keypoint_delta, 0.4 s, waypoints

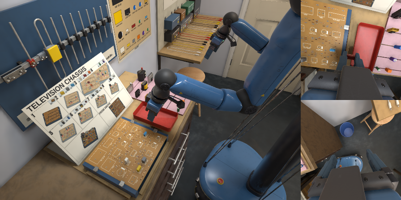R 346 590 1018, -23 96 19, 64 0 77, 94. L -17 599 530, -23 97 13, 48 -1 88, 25. Base. Camera 707, -3 69 72, 100 4 0

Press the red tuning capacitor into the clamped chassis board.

R500500500 L442504397487501477511500521 B500500500
